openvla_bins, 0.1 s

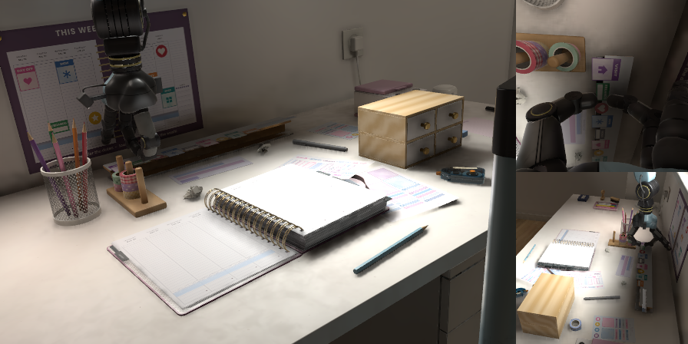R -240 -35 1029, 5 91 42, -57 -31 76, 13, tips 0 -19 157, 30 120 161, 0 17 160, -30 124 157. Base. Camera 361, -9 -93 -36

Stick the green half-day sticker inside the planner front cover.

128 131 129 128 128 128 21 128 128 128 128 128 128 128 128 128 128 128 128 128 128 128
